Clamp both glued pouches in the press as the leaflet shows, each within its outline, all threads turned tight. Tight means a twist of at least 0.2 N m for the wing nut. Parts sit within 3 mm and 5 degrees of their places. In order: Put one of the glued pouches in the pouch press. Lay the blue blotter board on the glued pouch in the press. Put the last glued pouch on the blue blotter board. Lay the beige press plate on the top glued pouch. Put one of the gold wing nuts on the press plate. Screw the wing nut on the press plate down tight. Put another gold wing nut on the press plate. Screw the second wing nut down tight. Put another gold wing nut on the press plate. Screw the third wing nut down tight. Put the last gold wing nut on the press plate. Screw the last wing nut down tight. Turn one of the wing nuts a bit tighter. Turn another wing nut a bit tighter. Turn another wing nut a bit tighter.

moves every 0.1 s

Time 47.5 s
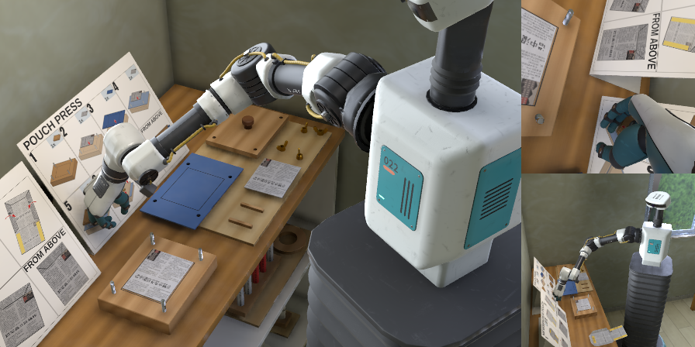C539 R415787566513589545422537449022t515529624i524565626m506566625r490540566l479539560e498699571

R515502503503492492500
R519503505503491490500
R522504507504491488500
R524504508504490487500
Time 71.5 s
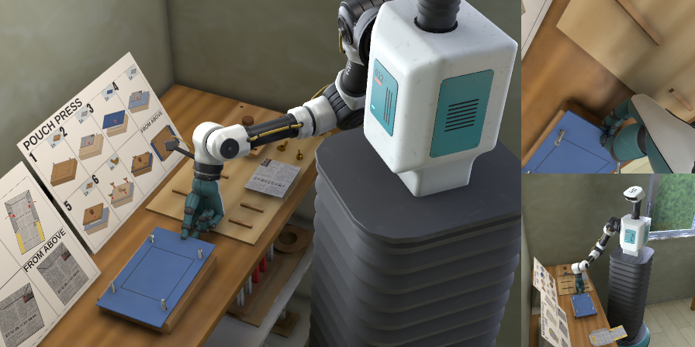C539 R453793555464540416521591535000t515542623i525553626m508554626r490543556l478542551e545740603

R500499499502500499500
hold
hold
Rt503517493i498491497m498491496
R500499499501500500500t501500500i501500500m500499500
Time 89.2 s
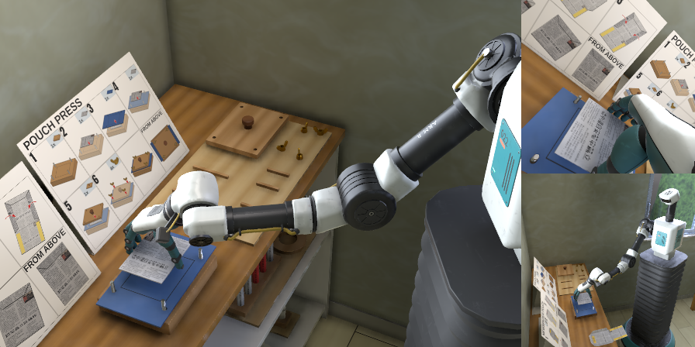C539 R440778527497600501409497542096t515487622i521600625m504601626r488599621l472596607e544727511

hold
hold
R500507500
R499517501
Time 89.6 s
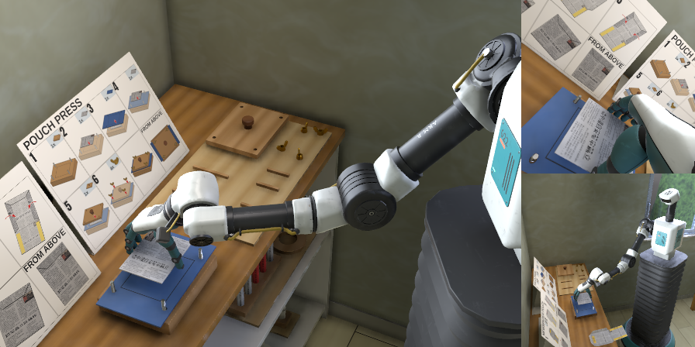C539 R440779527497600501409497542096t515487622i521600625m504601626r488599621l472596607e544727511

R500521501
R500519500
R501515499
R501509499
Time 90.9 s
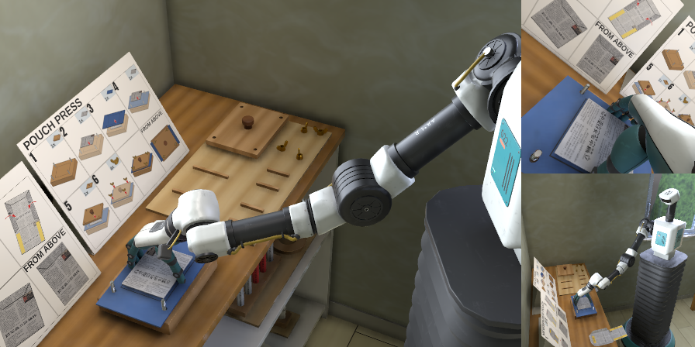C539 R440790528497600501409497542096t515485622i521602625m504602626r488601621l472596607e542725512

Rt500492496i500510495m500510496r500513497l500511493
Rt500495497r500510497
Rt500499499i500507497l500508495
Rt502502500l500505497
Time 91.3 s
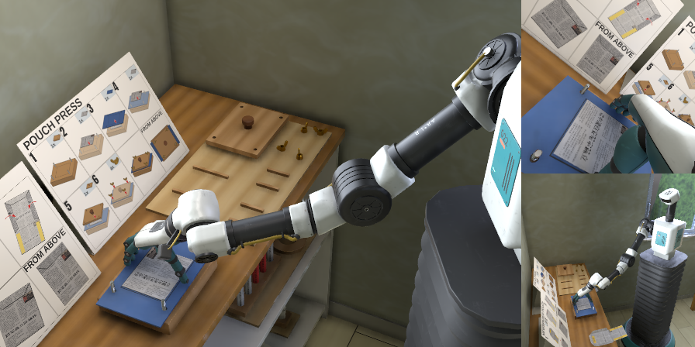C539 R440790528497600501409497542096t515479619i521612621m504612622r488613618l473604602e542725512

Rt502502501l500503498
Rl499504497
Rt500501500
Rt498501500
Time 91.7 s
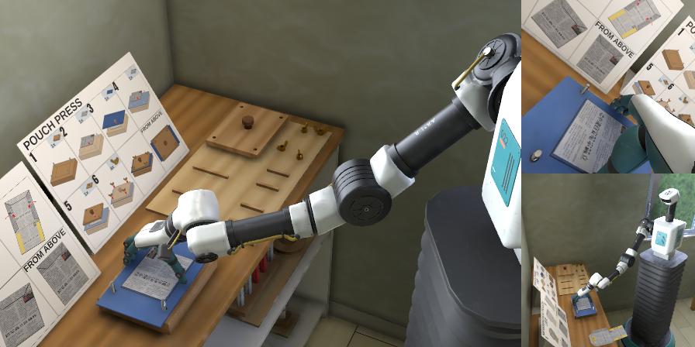C539 R440790528497600501409497542096t517481620i521612621m504612622r488613618l472609599e542725512

hold
hold
hold
R501496499
R501489500
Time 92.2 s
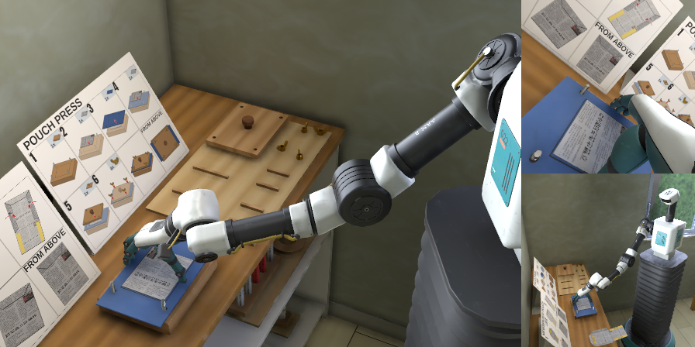C539 R440789528497600501409497542096t515482620i521612621m504612622r488613618l472610598e542725512

R501480499
R501472499
R501469499
R501471499
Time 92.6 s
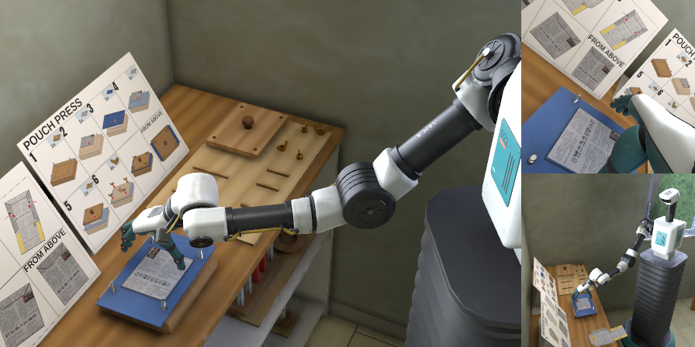C539 R440778528497600501409497542096t515482620i521612621m504612622r488613618l472610598e544727511

R501478499
R501487499
R500494500
hold
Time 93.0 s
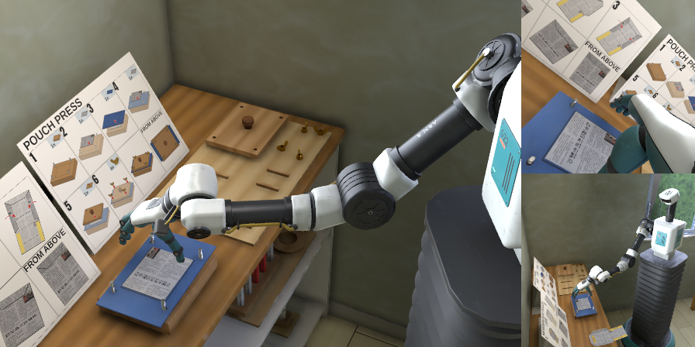C539 R440774528497600501409497542096t515482620i521612621m504612622r488613618l472610598e544727511

hold
Rt500504502i500494503m500495503r500493503l500494504
Rt500511505i500487505m500488504r500487503l501490507
Rt500511504i500487504m500488503r500488503l501490506
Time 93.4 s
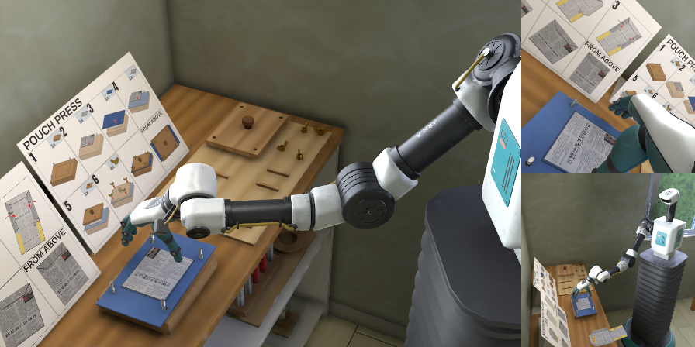C539 R440774528497600501409497542096t515488623i521603625m504604625r488603621l472603603e543727511

Rt500510503i500491502m500489501r500489501l500493504
Rt500507501i500487501m500489500r500487500l500496502
Ri500488500m500489500r500488500
Rt499509500i500490500m500488500r500488500l500493503
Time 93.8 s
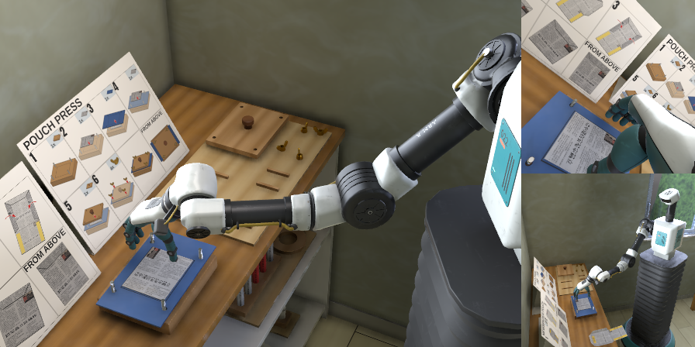C539 R440774528497600501409497542076t515498625i521588626m504590626r488588622l472597606e543727511

Rt500510500i500491500m500488500r500488500
Rt500509500i500489500m500488500r500488500l500490503
Rt500509500i500489500m500488500r500488500l501485501
Rt500509500i500487500m500487500r500488500
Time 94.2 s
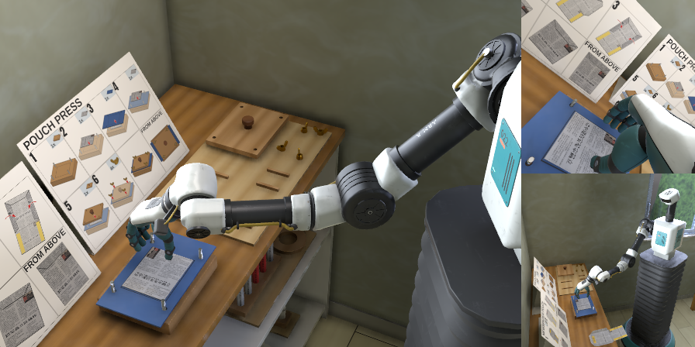C539 R440774528497600501409497542049t515510625i521575626m504574626r488573622l473580610e543727511

Rt500508500i500487500m500487500r500488500l500490499
Rt500509499i500493499m500494499r500495500l500489500
Rt500511499i500493499m500494499r500495500l500488500
Rt500512500l500495500
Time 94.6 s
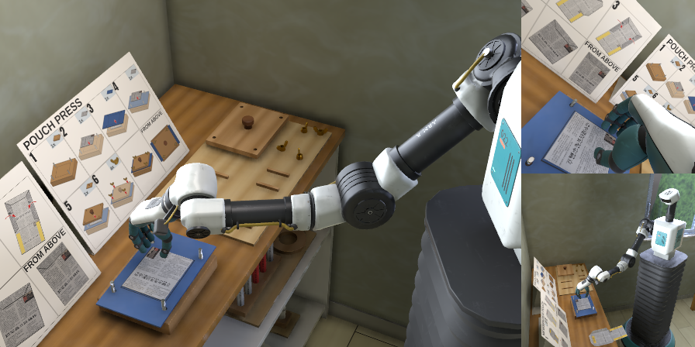C539 R440774528497600501409497542026t515522624i521563625m504563625r488564622l473567609e543727511

Rt500511500i500497500m500497500l500495500
Rt500501500
Rt500500499i500499500m500499500
Rt500502500i499500500m500501500
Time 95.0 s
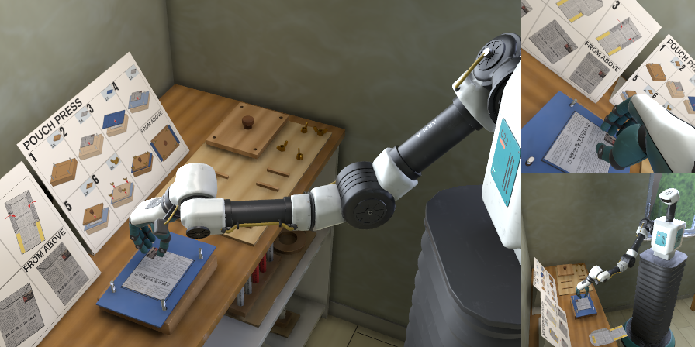C539 R440774528497600501409497542019t515528624i521561625m504561625r488562622l473564609e543727511

Rt500504500m500501500
Rt500503500
Rt500502500i501500500m500499500
Rt500502500i501499500m500499500
hold
Ri500501500
Ri500501500
hold
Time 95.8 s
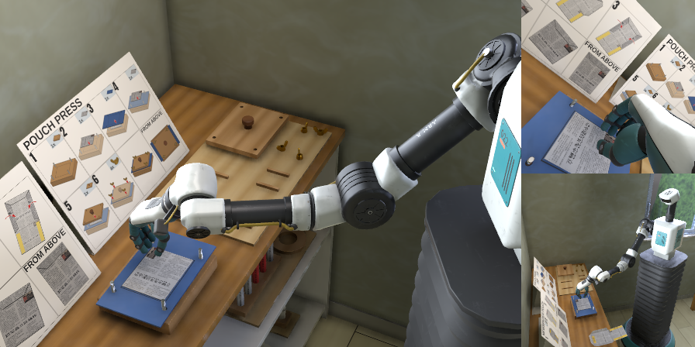C539 R440774528497600501409497542014t515533624i521561625m504561625r488562622l473563609e543727511

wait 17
R502498500
R504499505501500503500
R506500510502500505500
R508501513503500506500
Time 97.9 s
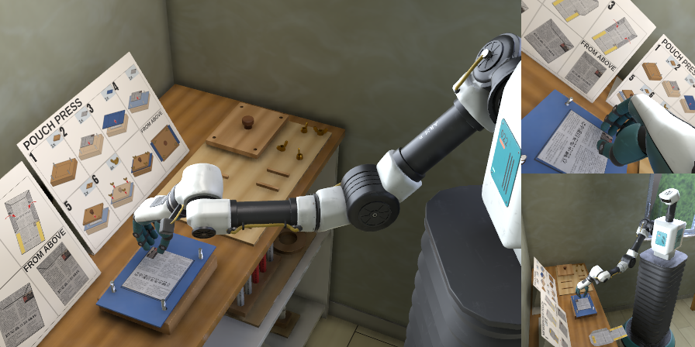C539 R441775531493600503409492542014t515533624i521561625m504561625r488562622l473563609e546729512

R507500514503500507500
R508501514504500507500
R507501514504500507500
R508502514503500507500
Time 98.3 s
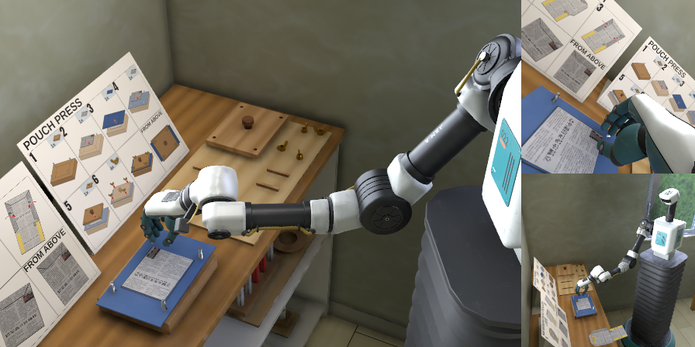C539 R443776538483598508411481541014t515533624i521561625m504561625r488562622l473563609e552734516

R507501514503500507500
R508501514503500507500
R507501514503500507500
R507502513503500507500
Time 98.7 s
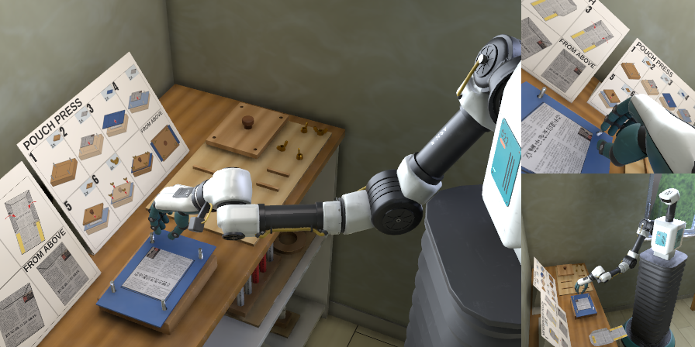C539 R445777544473596512413471540014t515533624i521561625m504561625r488562622l473563609e559738519

R507502512503500506500
R505500507502500504500
R502498502
hold
hold
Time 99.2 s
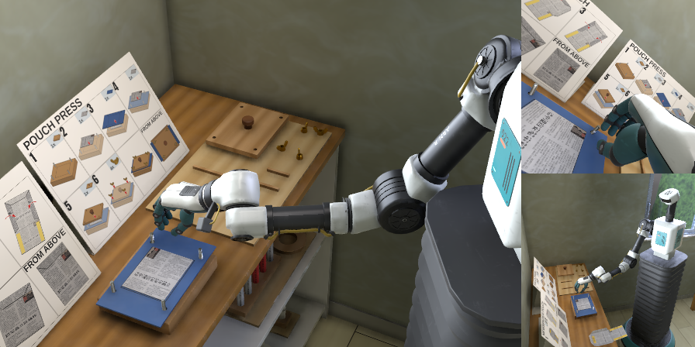C539 R447777547469594514415466539014t515533624i521561625m504561625r488562622l473563609e562740522

R500509499
R500519499501500500500
R500521499
R500515499
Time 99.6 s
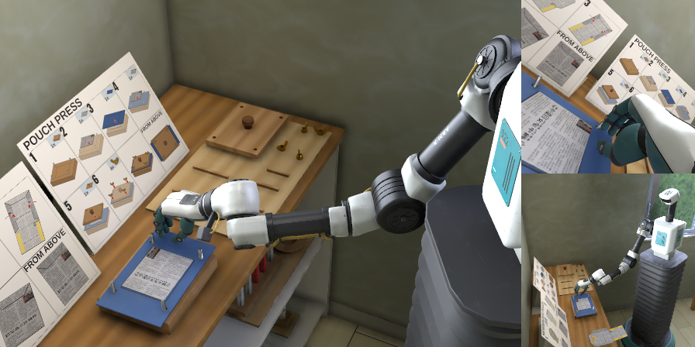C539 R446784547469594515414466539014t515533624i521561625m504561625r488562622l473563609e561740522

R501511499
R501507499
R500504498
R499502497
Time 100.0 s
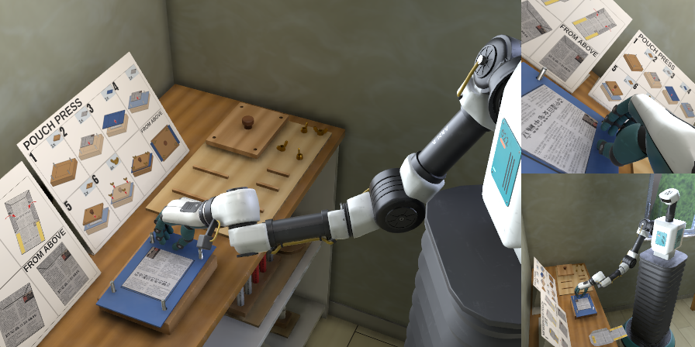C539 R446788547469594515415466539014t515533624i521561625m504561625r488562622l473563609e561739522

R500500496
R500499496
R499499495t500499500
R499499495
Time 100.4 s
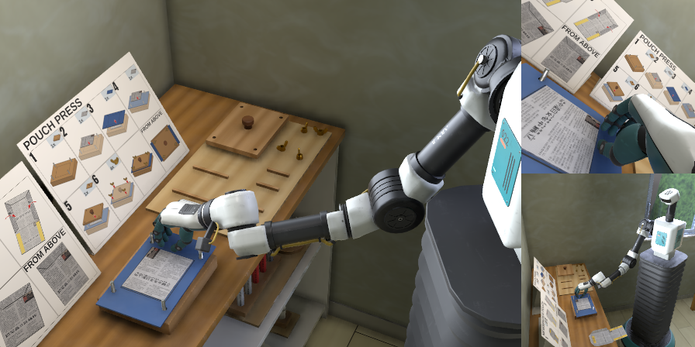C539 R446789546469594515415465539013t515533624i521561625m504561625r488562622l473563609e560739521

R500498497
R501496500t501498501
R502491501
R502487500
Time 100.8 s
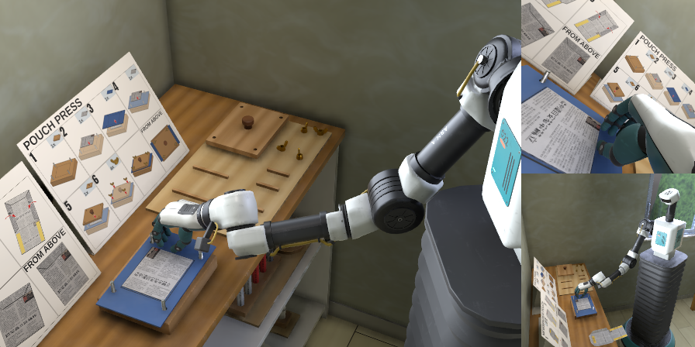C539 R445787545469594515415466539015t515532625i521561625m504561625r488562622l473563609e560739521

R501490499t500501500
hold
hold
hold
hold
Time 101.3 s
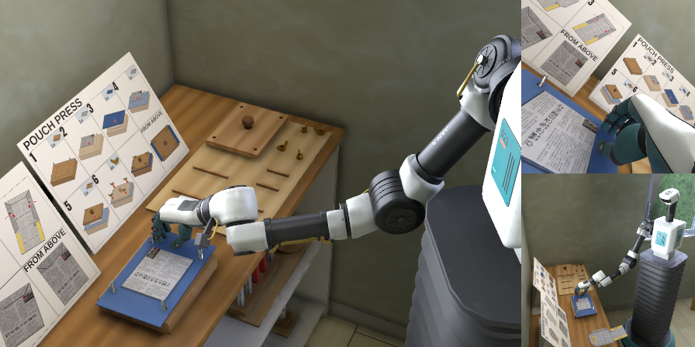C539 R445785545469594515415466539014t515532625i521561625m504561625r488562622l473563609e560739521

R501487499
R501476499
R501472499
R502476499
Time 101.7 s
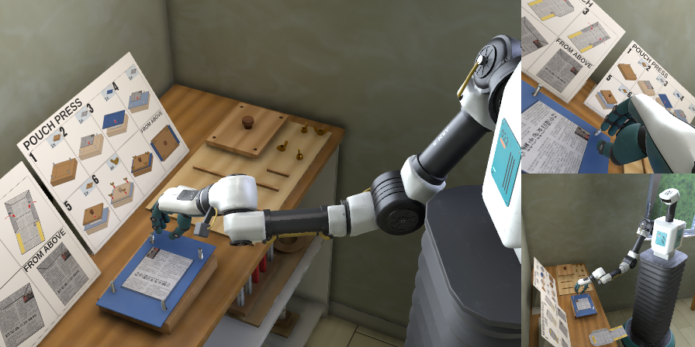C539 R445777545469594515415465539014t515532625i521561625m504561625r488562622l473563609e561740520

R501484499
hold
hold
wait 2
Rt499495501i500506502m500503501r500499499
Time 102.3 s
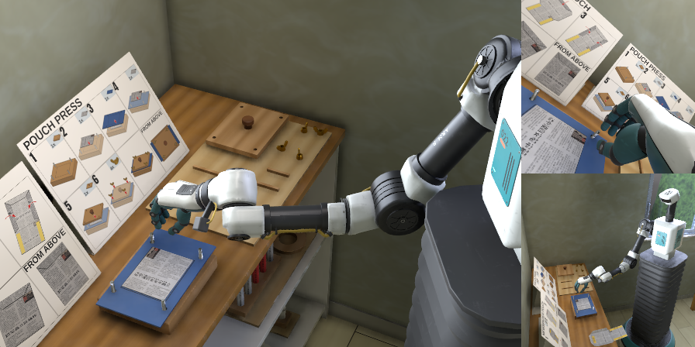C539 R445775545469594515415466539014t515532625i521561625m504561625r488562622l473563609e561740520

Rt499482502i501518503m500514503r501489492l501496498
Rt500473502i501528502m501529503r502478474l506481487
Rt500463498i502533498m502533501r502480458l508474468
Rt501473496i501520497m502529497r501491460l504483458
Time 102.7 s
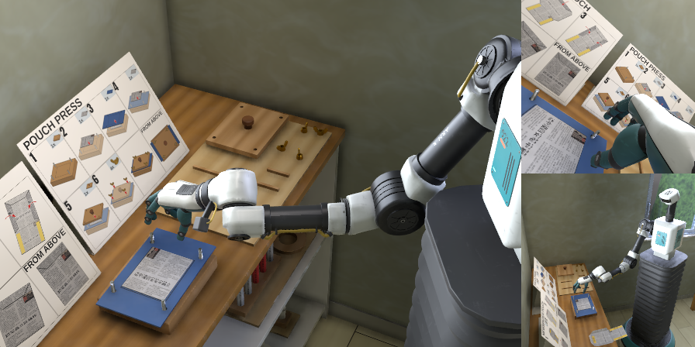C539 R445775545469594515415466539071t515504627i523591628m505589628r490539593l478543593e561740520

Rt500484496i501512497l500496470
Ri500505499m501509498r500502489l499503486
Rr500501496l501500496
Rt500499500i500502500m500501500r500501497l501499497
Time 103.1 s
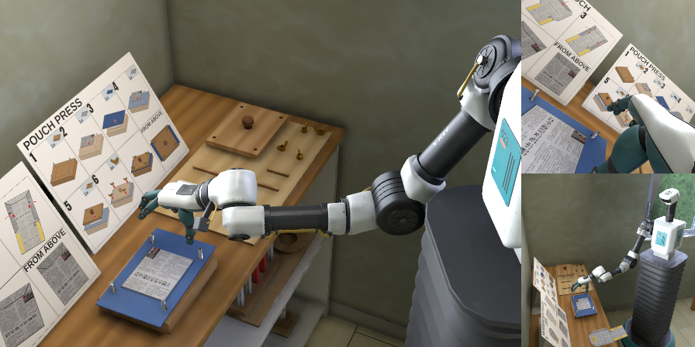C539 R445775545469594515415466539096t515489623i523604625m506606625r490540568l479539563e561740520

Ri500502499r500500498l500500498
Rl500500498
hold
Rl500500499
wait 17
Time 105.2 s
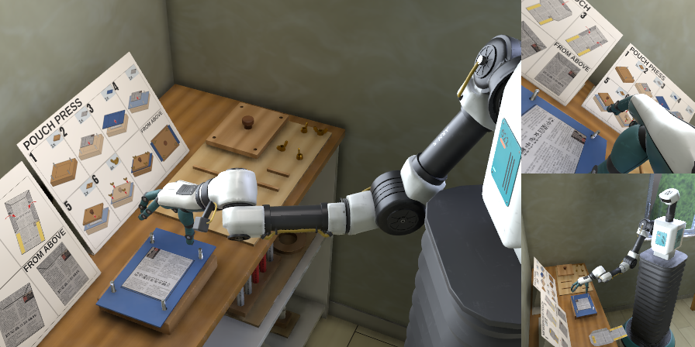C539 R445775545469594515415466539096t515488623i523602626m506606625r490540566l478539560e561740520

B501497496
B504487483
B507472466
B510458450
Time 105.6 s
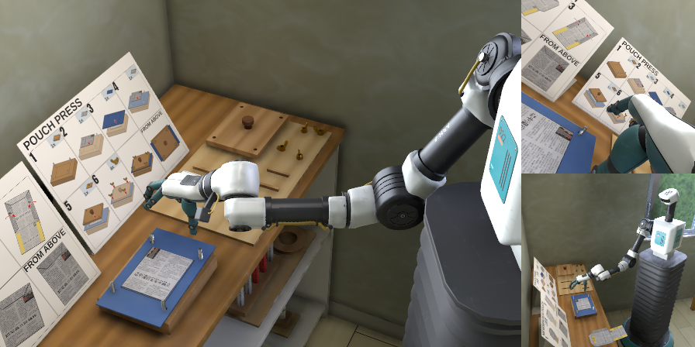C539 R448774557470594517417465543096t515488623i523602626m506606625r490540566l478539560e562740528

B512450440
B513449437
B512454444
Ri501504499 B509465457
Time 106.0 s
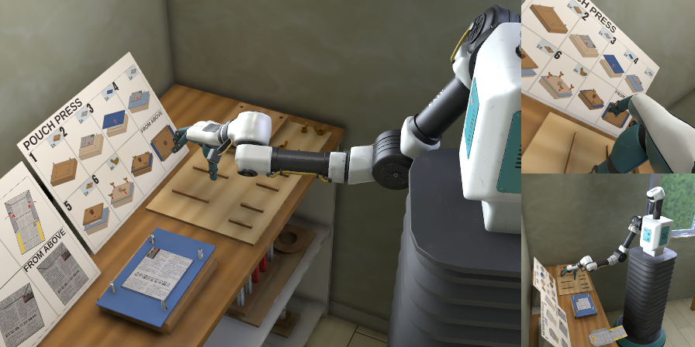C539 R458776606473594521425466557096t515488623i523602626m506606625r490540566l478539560e566740555

B505480475
hold
hold
hold
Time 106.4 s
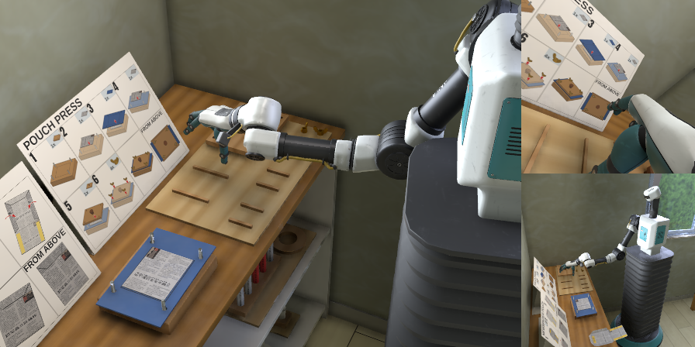C539 R463774615474594523428465560096t515488623i524606624m506606625r490540566l478539560e568740561

hold
hold
hold
hold
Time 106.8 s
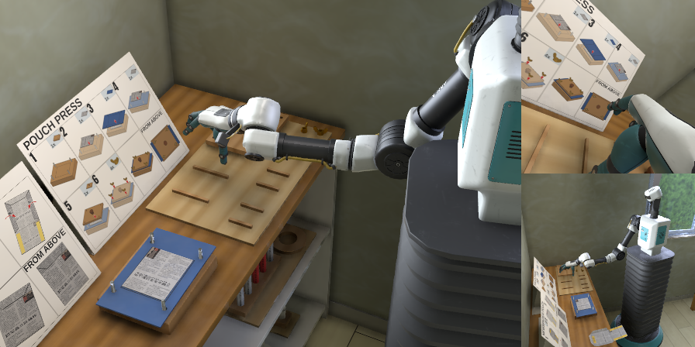C539 R463775616474594522428466560096t515488623i524606624m506606625r490540566l478539560e568740562

hold
hold
hold
hold
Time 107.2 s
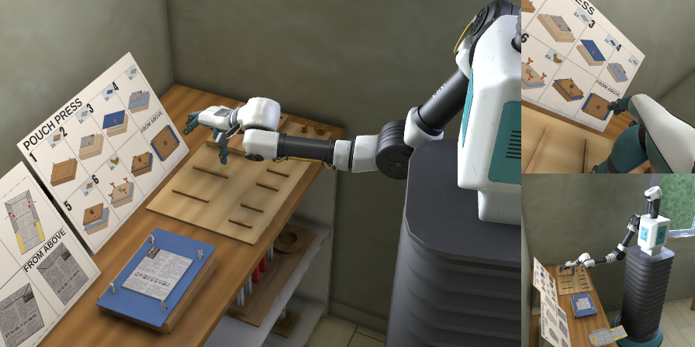C539 R463775615474594523428466560096t515488623i524606624m506606625r490540566l478539560e568740561

hold
hold
hold
hold
hold
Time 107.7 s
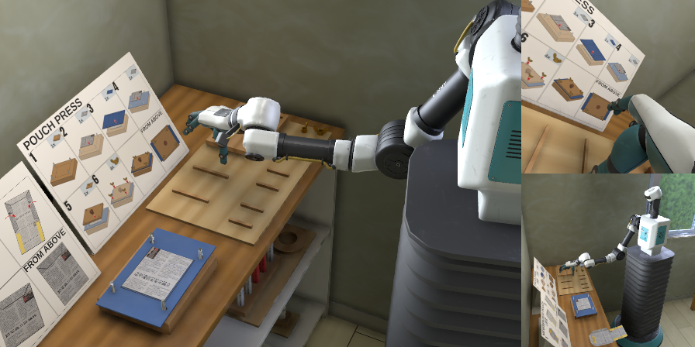C539 R463775616474594522428466560096t515488623i524606624m506606625r490540566l478539560e568740562

R505497506498503503500t500516501i500487501m500489500
R510496515496505506500t500517501i500486501m500488500
R515496523494508508500t500514501i500488500m500488500
R518495527493510509500t500513500i500489500m500488500
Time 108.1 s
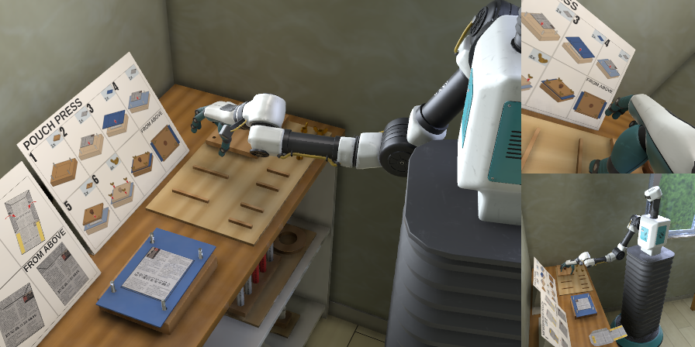C539 R466774621469593519434464566074t515504624i524591625m506594625r490540566l478539560e571741565

R519496530492512510500t500508500i500488500m500488500
R518498531492512511500t500506500i500496500m500489500
R518500533492513510500t500503500i500496500m500495500
R518501533492513509500t500501500i500498500m500500499
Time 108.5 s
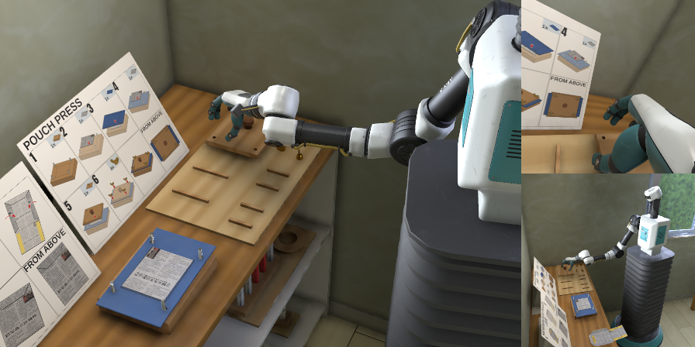C539 R473774635458590515453465581054t515513624i524582626m506581626r490540566l478539560e578741574

R517501534492513509500t500501500m500501500r500501499l500500499
R518502534492513509500t500501500m500498500l501500500
R518503534492513510500r500500499l501500499
R519505532491512509500t500502500i500498500m500499500r500500501l501500500
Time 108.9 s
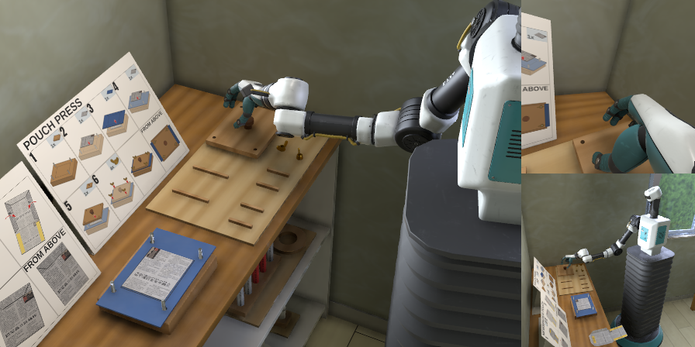C539 R479775650449585512473471592051t515514624i524580626m506580625r490541565l479539559e581739582

R519506529491512509500t500501500i500499500m500499500
R519506525492511508500r500500501l500500501
R516506519494509507500t500499500
R512504514495506505500
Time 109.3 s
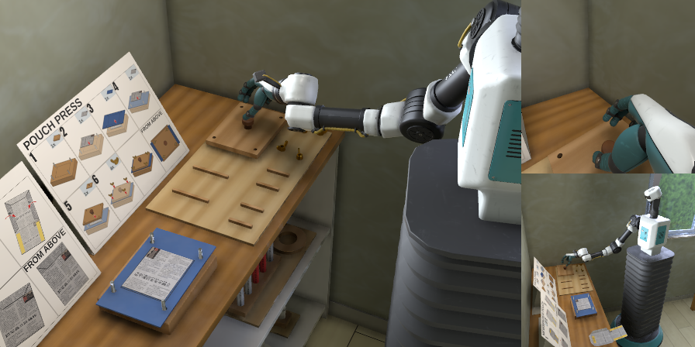C539 R486778661441580511491480598050t515515624i524579626m506579625r490540566l479539560e585737588

R507501507497503503500
hold
hold
hold
hold
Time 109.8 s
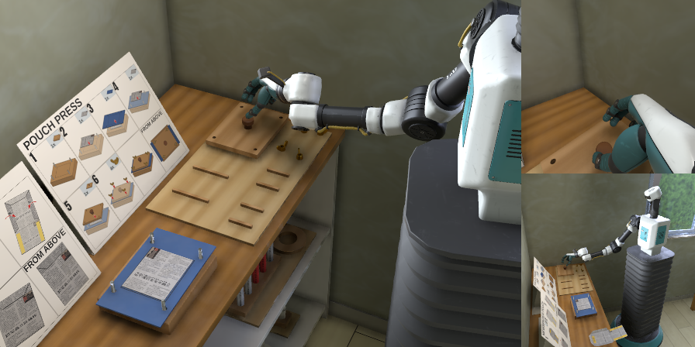C539 R488779663439578510494483598050t515514624i524579626m506579625r490540566l479539560e586737589

hold
R499498499
hold
hold
hold
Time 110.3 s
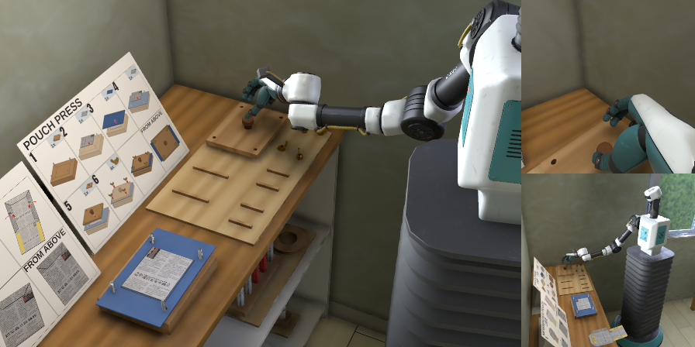C539 R488779663439578510494483598050t515514624i524579626m506579625r490540566l479539560e585737589

R501508498
R501517497
R501521498
R501518499501501500500
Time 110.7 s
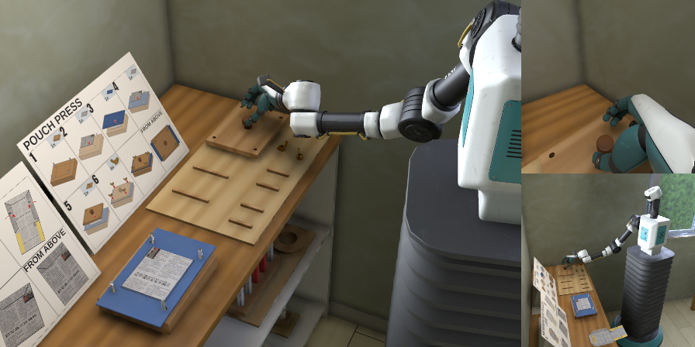C539 R488785663439578510494483598050t515514624i524579626m506579625r490540566l479539560e583737588

R501514499
R501510498500500500500
R501504498
R501500499
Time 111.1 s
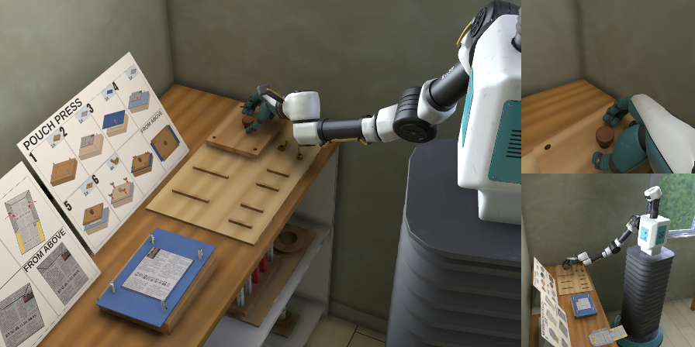C539 R488791662439579511494482598050t515514624i524579626m506579625r490540566l479539560e581736587

hold
hold
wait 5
Rt500505500i500495500m500495500
hold
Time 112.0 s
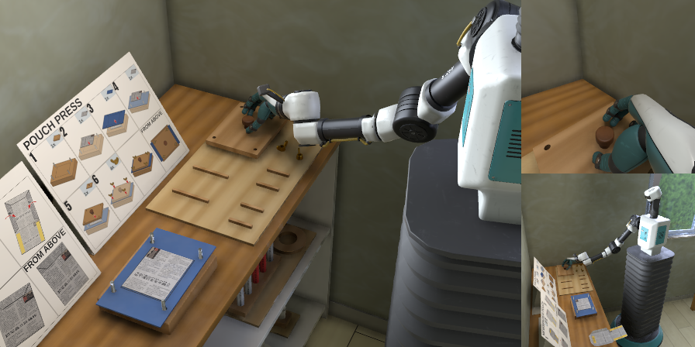C539 R488791663439579511494482598048t515515624i524578626m506578625r490540566l479539560e581736587

Rt500505500i500494500m500495500
Rt500504500i500494500m500495500
Rt500504500i500494500m500495500
Rt500504500i500494500m500495500
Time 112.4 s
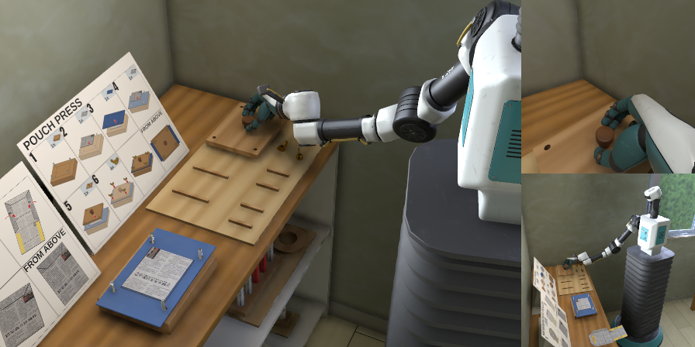C539 R488791663439579511494482598035t515521624i524570626m506571625r490540566l479539560e581736587

Rt500504500i500494500m500495500
Rt500504500i500494500m500495500
Rt500505500i500499500m500495500
Rt500504499i499496499m500498499
Rt501512497i499492498m500495498r500500498l500501498
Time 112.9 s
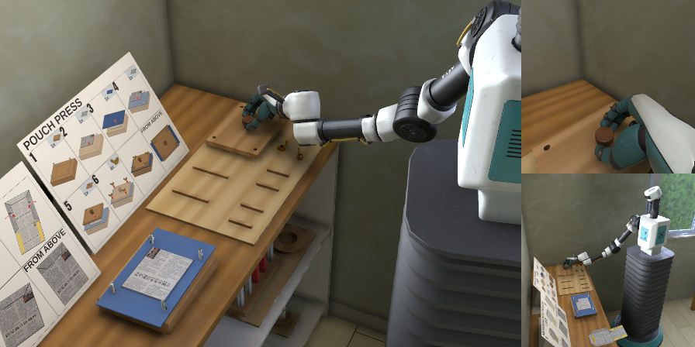C539 R488790663439579511494482598027t515524625i524566626m506566626r490540566l479539560e581736587

Rt501519494i498488496m500492496r500500497l501500497
Rt501518495r500500497l501500497
Rt501519495i498488497m500491497r500500497l501500497
Rr500500497
